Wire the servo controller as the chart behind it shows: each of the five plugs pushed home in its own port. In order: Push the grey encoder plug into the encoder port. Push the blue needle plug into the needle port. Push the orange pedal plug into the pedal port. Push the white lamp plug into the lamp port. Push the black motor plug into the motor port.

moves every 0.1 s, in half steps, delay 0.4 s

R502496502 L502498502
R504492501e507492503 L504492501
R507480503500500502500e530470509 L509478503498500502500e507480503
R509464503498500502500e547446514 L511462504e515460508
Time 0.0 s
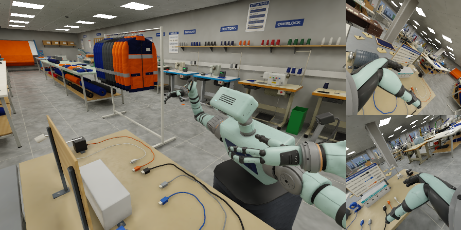C522 R499576493488537408402509517081t513490603i518589604m503590605e553624555 L547560344455517588587485548081t513510603i518411604m503411605e633605298

R511452504e549430516 L511450504e522442510
R507446503e543420517 L507446503e524432512
R502446502e531424513 L502446500500500500500e520432509
R500450500500500502500e522432510 L500450498e518438509
R500458500e520442509 L500458500e519444507
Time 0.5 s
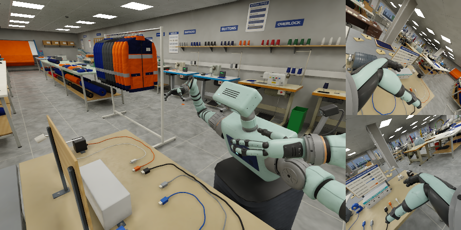C522 R500570493487536408402508517081t513490603i518589604m503590605e559617556 L548554345455517588587486548081t513510603i518411604m503411605e635600299

R502458502e518442509 L502460500e518444509
R502458502e516442509 L502458502e518444509
R500464500e512450508 L502464500e515450508
R500462498e510448509 L500464498e515448508
R500460500e514440508 L500460498e518440509
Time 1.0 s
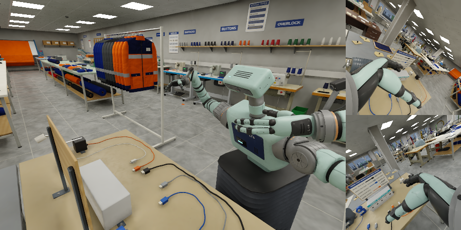C522 R501555494488536407402508516081t513490603i518589604m503590605e569594561 L548540345455517588587486547081t513510603i518411604m503411605e642580302

R500460500500502498500e514440508 L500460500e516438509
R500466500e509448507 L500466500e514448508
R498470500e507454505 L498470498e511454506
R498472498502500500500e507456507 L498474498500498498500e509456507
R498482498e509462505 L498484498e509464505
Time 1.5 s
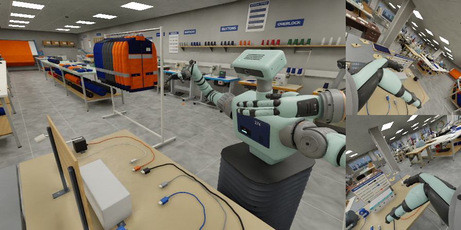C522 R500546494488536407402508516081t513490603i518589604m503590605e572582562 L548530345455517588587486547081t513510603i518411604m503411605e645568304

Re507478503 L498494498e504482501
L500498500502500500500e500494500
R502498500 L502498500
hold
hold
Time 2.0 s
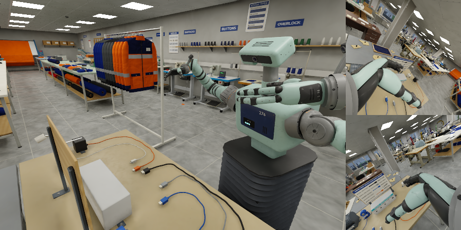C522 R499540493488537408402509516081t513490603i518589604m503590605e575569564 L547525344455517587587486548081t513510603i518411604m503411605e648555306

B501499500
B507493500
B516483500
R491502506500500498500 B526473500
B533466500
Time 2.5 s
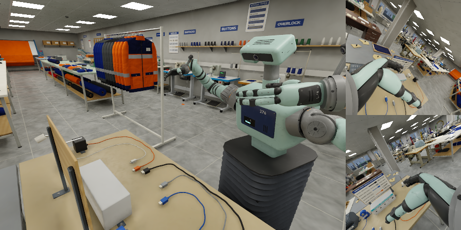C522 R499541493488537408402509517081t513490603i518589604m503590605e575569564 L546525344455516588587485548081t513510603i518411604m503411605e648555306

B538461500
B541458500
B540458500
B537462500
B531468500
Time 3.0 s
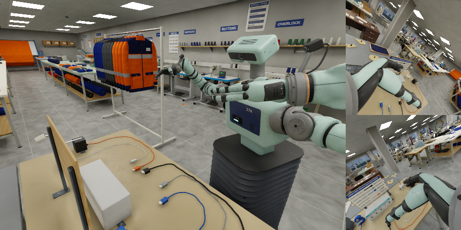C522 R479541501488537408402509517081t513490603i518589604m503590605e555569572 L527525352455517588587485548081t513510603i518411604m503411605e628555314

B523477500
B513487500
hold
hold
hold
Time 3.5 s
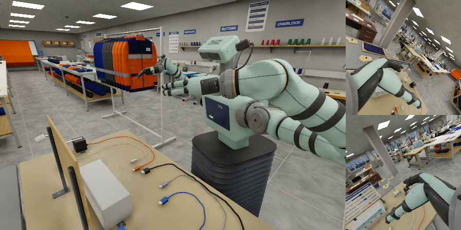C522 R455541511488537408402510517081t513490603i518589604m503590605e534569581 L502525362455517588587485548081t513510603i518411604m503411605e607555322

hold
hold
hold
hold
hold
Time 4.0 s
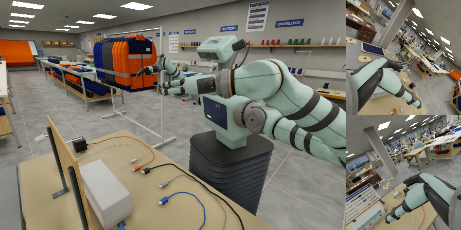C522 R454540511488537408402509517081t513490603i518589604m503590605e529569582 L502525362455516588587485548081t513510603i518411604m503411605e603555324

hold
hold
hold
Ri499500500m500490501
Ri497500500m500463490
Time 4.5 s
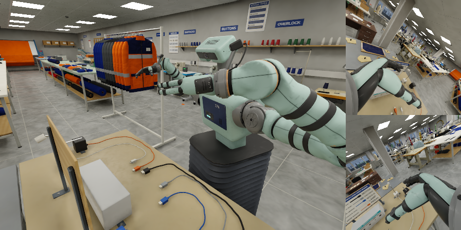C522 R454540511488537408402509517081t513490603i518589604m503590605e529569582 L501525362455516588587485548081t513510603i518411604m503411605e603555324

Ri496500500m501450470
Ri496500500m502462462
Rm502482470
hold
Rm500498494
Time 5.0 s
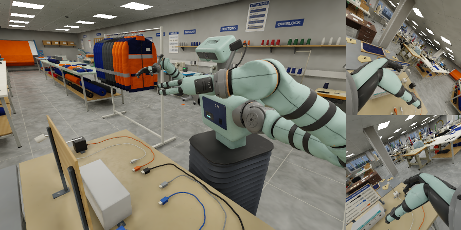C522 R454540511488537408402509517069t513490603i515589604m504554596e529569582 L501525362455517588587485548081t513510603i518411604m503411605e603555324

Rm500500496
R502498502
R500504502502500502500
R495516505504498501500m500500499
R489532506507498503500e491528495 Le500500500
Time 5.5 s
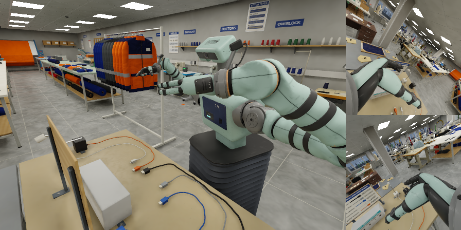C522 R454540511488537408402509517060t513489603i513588604m505536564e529569582 L501525362455517588587485548081t513510603i518411604m503411605e603555324

R483548505509496507500e486542492
R478562502513492506500e486550492
R477576494517490507500e477554486
R477590482520486509500e472568478
R478600463522478510500e465574471
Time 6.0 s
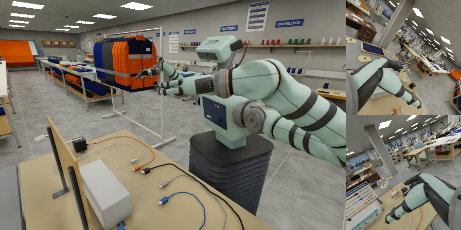C522 R451548512488541410401505515060t513489603i513588604m505537562e528575581 L501525362455516588587485548081t513510603i518411604m503411605e603555324

R480608441525472514500e457576461
R486610417525464518500e447578450
R496604391528456522500e439576439
R510600365529448528500e429572427
R525586346528442534500e425562415
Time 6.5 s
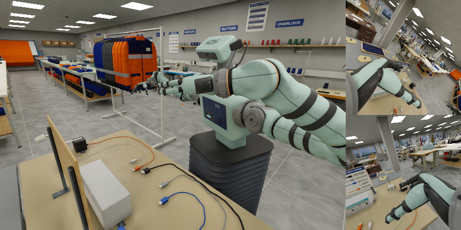C522 R445572506498555416400496500060t513489603i513588604m505537562e522589577 L501525362455517588587485548081t513510603i518411604m503411605e603555324

R543570333529436542500e421552404
R562552325529430550500e419540394
R578540327525426555500e420528388
R592528336522424559500
R603516353519424564500
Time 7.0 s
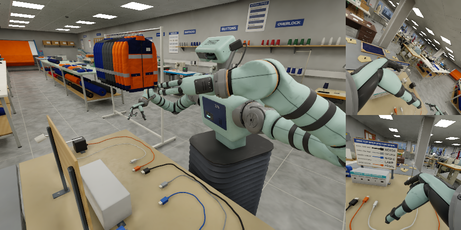C522 R447600471516577438416478451060t513489603i513588604m505537562e505610559 L501525362455517588587485548081t513510603i518411604m503411605e603555324

R608510372517426566500
R608508395515432566500e450480397
R601508414511436563500e458472408
R592508434508440559500e468472418
R581508452507448554500e476472429
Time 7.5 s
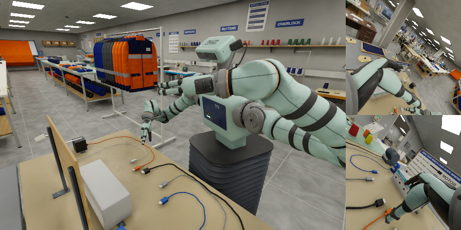C522 R469610427500594466486466407060t513489603i513588604m505537562e484616528 L501525362455517588587485548081t513510603i518411604m503411605e603555324

R565506467505458544500e482474440
R551504477504466534500e486478454
R536504486502474526500e490482467
R521502494503486516500
R510498500501494506500
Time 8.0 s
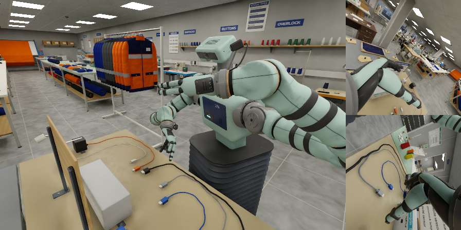C522 R493614407465587467551488415060t513489603i513588604m505537562e473609503 L501525362455516588587485548081t513510603i518411604m503411605e603555324

hold
hold
hold
hold
hold
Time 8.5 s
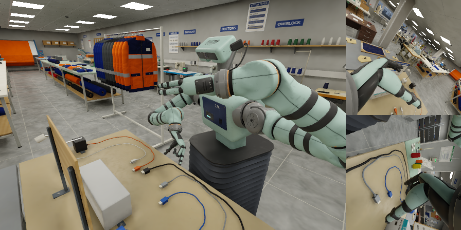C522 R499615403456581462566501424060t513489603i513588604m505537562e471605495 L501525362455516588587485548081t513510603i518411604m503411605e603555324

R501494504
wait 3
R497510496t500504501i500496501
R492524489t500510501i500490501
R487540482t500511501i500488501
R484550478498500500500t500513500i500491499
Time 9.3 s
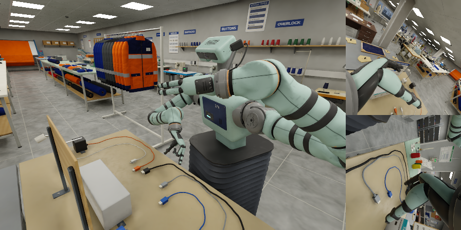C522 R499614404456581462565500424060t513489603i513588604m505537562e470605496 L501525362455516588587485548081t513510603i518411604m503411605e603555324

R487542482t500512500i500492499
R492526489t500505500i500501500
R497512496t500513500i500488500m500500499
R500504498t500501500i500497500m499500500
R500500500t500503500i500497500m500500501
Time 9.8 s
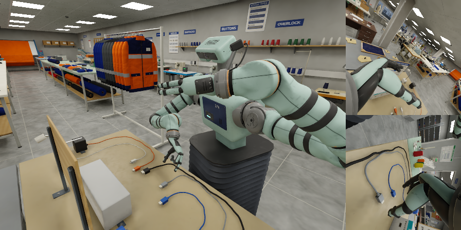C522 R496623400456582462565500424042t513501605i513575606m505537562e473609496 L501525362455516588587485548081t513510603i518411604m503411605e603555324

Rt500508499i500491499m501500500
Rt500501500i500499500m501500500
hold
R500498502t500501500i500498500m499500500
R495510497500502500500t500504499i500494499
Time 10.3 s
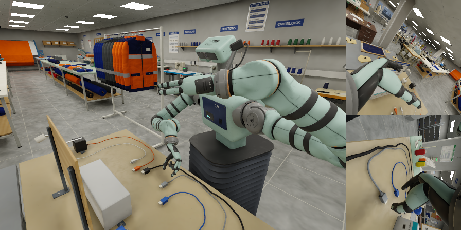C522 R495627397456581462566500424028t513511605i513567606m505537562e475611496 L501525362455516588587485548081t513510603i518411604m503411605e603555324

R488524492t501518497i502481496m500500498
R486542488t500503500i500499500m500500501
R486556488t501512498i501489498m500500499
R491548493t500494502i499508502m500500501
R498530498t499494501
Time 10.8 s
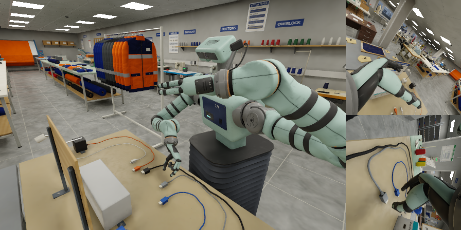C522 R494629397456581462565500424021t513515604i513562605m505537562e475612496 L501525362455516588587485548081t513510603i518411604m503411605e603555324

R500512502
hold
R500498502t500499500
hold
Rt500504500i500497500
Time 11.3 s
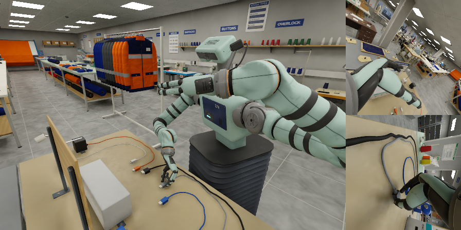C522 R491641394456581462565500424013t513521604i513557605m505536562e479616497 L501525362455516588587485548081t513510603i518411604m503411605e603555324

Rt500506500i500494500
hold
Rt500505500i500494500
Rt500504500i500494500
Rt500504500i500494500
Rt500501499i500497499
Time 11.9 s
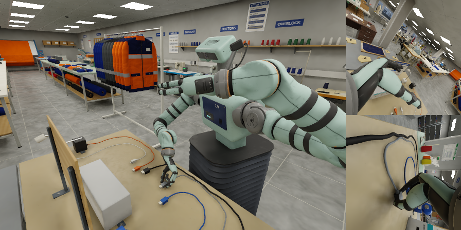C522 R491641394456581462565500424011t513523605i513556606m505536562e479616497 L501525362455516588587485548081t513510603i518411604m503411605e603555324

Rt501506498i501493497m500500499
Rt501511497i502489496m500500497
Rt501515496i502487496
Ri502488496m500500497
Ri502487496m500500497
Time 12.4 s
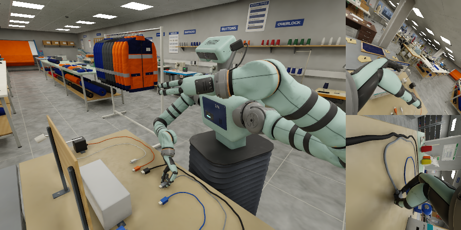C522 R491641394456581462565500424007t513524604i513552605m505537562e479616497 L501525362455516588587485548081t513510603i518411604m503411605e603555324

Ri502487495
Rm500500497
hold
hold
R500486502m500500498
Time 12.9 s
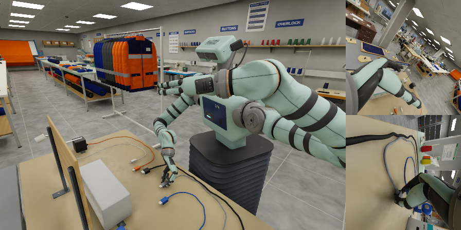C522 R491641394456581462565500424006t512526604i513551605m505537558e479616497 L501525362455516588587485548081t513510603i518411604m503411605e603555324

R500472502
R491454493500498500500
R477440482m500501498e475466474
R460446466e476462464
R445462452500498500500e479462459
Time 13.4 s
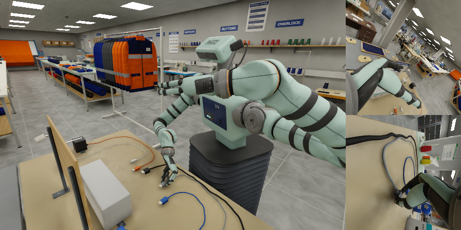C522 R491639394456581462565500424006t512526604i513551605m506537555e478615497 L501525362455516588587485548081t513510603i518411604m503411605e603555324

R436482448
R436496446498498500500
R441508449498498500500
R445516452498498500500
R457514465
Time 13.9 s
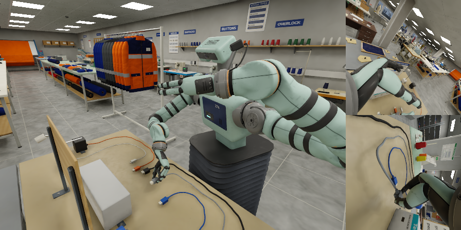C522 R480628385457582462566500425006t512526604i513551605m506538553e473607489 L501525362455516588587485548081t513510603i518411604m503411605e603555324

R474506478
R486500488
R493498495
R498498500
hold
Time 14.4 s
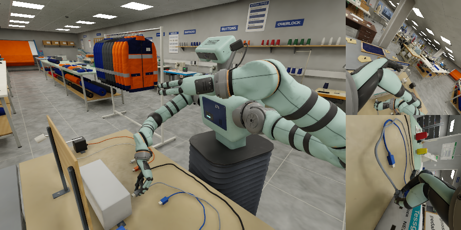C522 R466632372458582461567499426006t512526604i513551605m506538553e472601478 L501525362455516588587485548081t513510603i518411604m503411605e603555324

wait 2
R498498498502502500500
R495498495504504497500
R495496493
R493494493
R491496497
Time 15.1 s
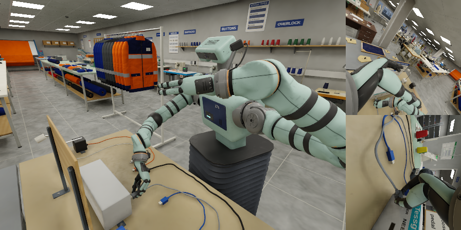C522 R464632371457581461567499426006t512526604i513551605m506538553e473600476 L501525362455516588587485548081t513510603i518411604m503411605e603555324

R492498499
R494498499
hold
hold
R492500499500498502500t502518494i503484494
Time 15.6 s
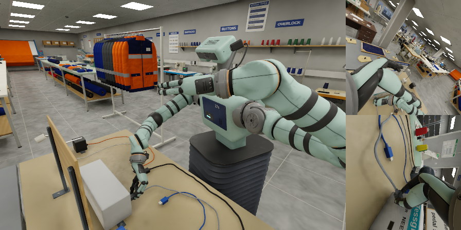C522 R462632369458583463566500425006t513526604i513551605m506538553e473598473 L501525362455516588587485548081t513510603i518411604m503411605e603555324

R488500498503494504500t504530486i506472486m500500501
R485498496503494504500t505540476i508463475
R483498495503494504500i508462474
R481500493
R480502491m500500499
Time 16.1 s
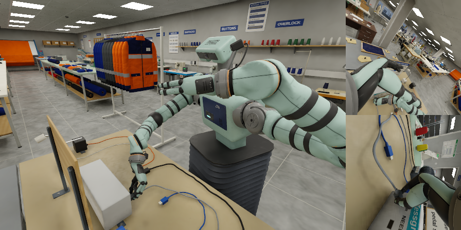C522 R462632368458583462567500425006t513526604i513551605m506538553e473598473 L501525362455516588587485548081t513510603i518411604m503411605e603555324

R485502494t503536477
hold
hold
hold
R494500499498508498500t500520491i503477490
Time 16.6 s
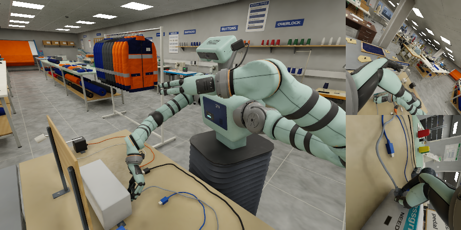C522 R460632367458583462570503429003t516529603i514552605m506538553e474596469 L502525362455516588587485548081t513510603i518411604m503411605e603555324

R498500502495512497500t499500500i500499500
R502500502495508497500t500499500i500501500
R507500503498504498500t500499500i499502500
R507498505t501499500i500502500
R509492505t501499500i500502500
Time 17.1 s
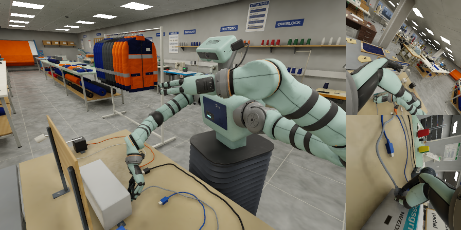C522 R460632367458583463568501427004t516529603i515553605m506538553e474597471 L502525362455516588587485548081t513510603i518411604m503411605e603555324

R511478506t500493500i500506500m500499504
R520464511t498492500i499505500m500500505
R546458519498498502500t497492500m500500505
R573460526t497497501m500500505
R592474529498498502500m500500504
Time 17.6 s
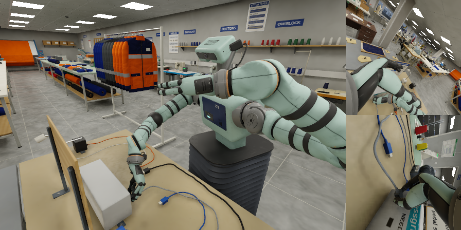C522 R461631367458583463566499425010t516524604i514556606m506538553e473597472 L501525362455516588587485548081t513510603i518411604m503411605e603555324

R598490530498498502500t499501500m500499504
R598506526
R587514520498498500500t500501500
R561516514
R538514510
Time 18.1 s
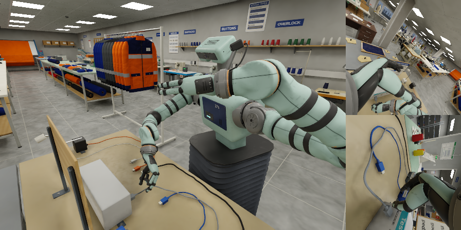C522 R478623373456581461567500426019t513517605i513561606m506537560e472599477 L501525362455516588587485548081t513510603i518411604m503411605e603555324

R519508505
R507506503
R501502504500500502500
hold
R500496502500500500500
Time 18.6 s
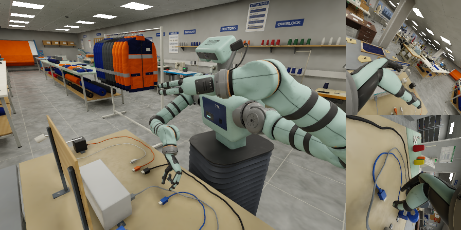C522 R495627376456580460567499426018t513518605i513561606m506536562e476605478 L501525362455516588587485548081t513510603i518411604m503411605e603555324

hold
R500498500
R495510497
R490524491
R488542488
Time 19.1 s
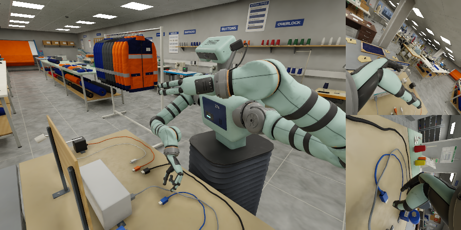C522 R496628376456580460567500426018t513518605i513561606m506536562e476606478 L501525362455516588587485548081t513510603i518411604m503411605e603555324

R486554488
R491546493e520522499
R498528498e516516501
R502512502e506506499
R503502504500502500500
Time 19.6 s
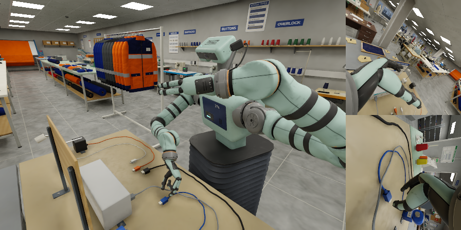C522 R493635374456580460567500426018t513518605i513561606m506536562e478608477 L501525362455516588587485548081t513510603i518411604m503411605e603555324

hold
hold
Rt500503500i500496500
Rt500505500i500494500
Rt500505500i500494500
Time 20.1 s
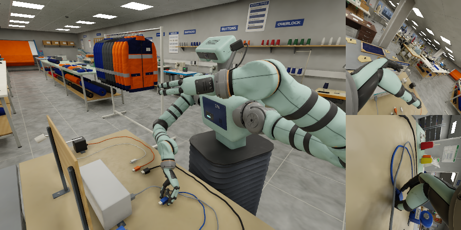C522 R492642373456580460567500426018t513518605i513561606m506536562e480611477 L501525362455516588587485548081t513510603i518411604m503411605e603555324

Rt500505500i500494500
Rt500505500i500494500
Ri500493500
Rt500501499i500497499
Rt500506498i501493497m500500499
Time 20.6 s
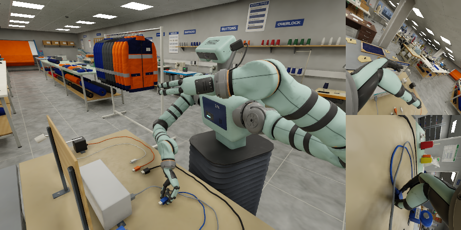C522 R492642373456581460567500426011t513523605i513555606m506536562e480611477 L501525362455516588587485548081t513510603i518411604m503411605e603555324

Rt501512496i502489495m500500497
Rt501515495i502487495
Rm500500497
Rt501514496m500500497
hold
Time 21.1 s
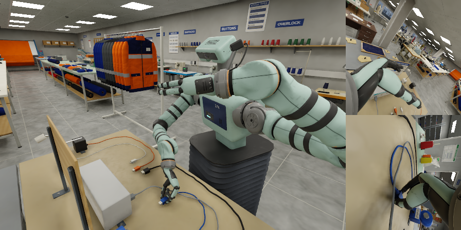C522 R492642373456581460567500426006t513524604i513551605m506536561e480611477 L501525362455516588587485548081t513510603i518411604m503411605e603555324

Rt501513496m500500497
hold
R500494502
R501482504m500500498
R495466509
R477450518500498500500
R454440528m500501498
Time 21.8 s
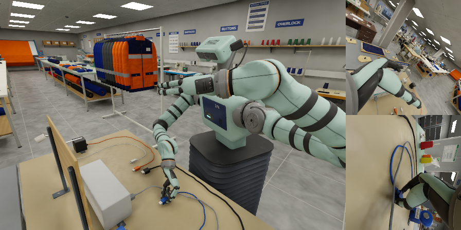C522 R492642373456581460567500426006t513525604i513551605m506537556e480611477 L501525362455516588587485548081t513510603i518411604m503411605e603555324

R435450535
R421470538
R414486531
R411498525
R415510510
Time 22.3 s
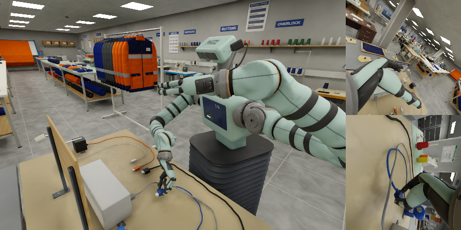C522 R485631377456580460567500426006t513525604i513551605m506537553e473604483 L501525362455516588587485548081t513510603i518411604m503411605e603555324

R426516496500498500500
R449512488
R472506489
R488500492
R495496497
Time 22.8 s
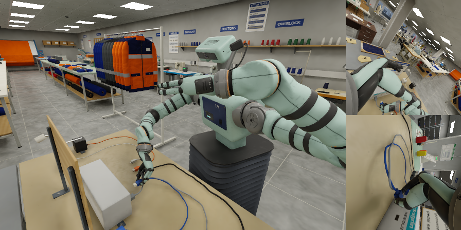C522 R464630383457581460568500426006t513525604i513551605m506538553e468599489 L501525362455516588587485548081t513510603i518411604m503411605e603555324

hold
R500498502
hold
hold
R498496500502502498500
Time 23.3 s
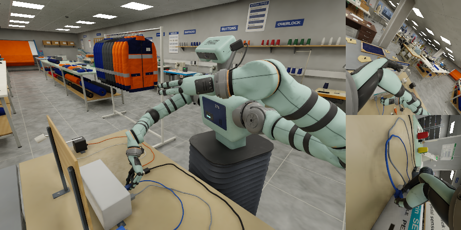C522 R456632380457581460568500427006t513525604i513551605m506538553e468597485 L501525362455516588587485548081t513510603i518411604m503411605e603555324

R495498497
R493498495
R493496493
R493496495500500500500
R493496497
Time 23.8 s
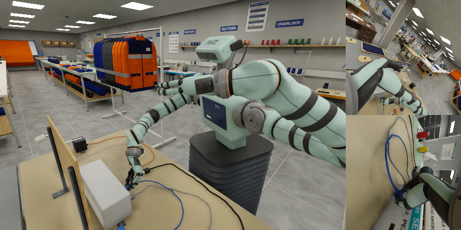C522 R455632380457581460568500427006t513525604i513551605m506538553e468597485 L501525362455516588587485548081t513510603i518411604m503411605e603555324

hold
hold
R496498501
hold
Rt501517494i503483494
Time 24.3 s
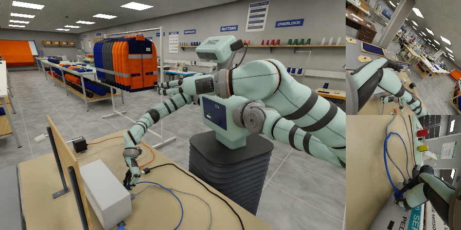C522 R453632378458582461568500426006t513525604i513551605m506538553e468596482 L501525362455516588587485548081t513510603i518411604m503411605e603555324

R492498499502498502500t503530486i506472485m500500501
R488500498503494504500t505539477i509463475
R485500496503494504500i509462474
R483500497503496504500t504538477i509462473
R481500493503498504500m500500499
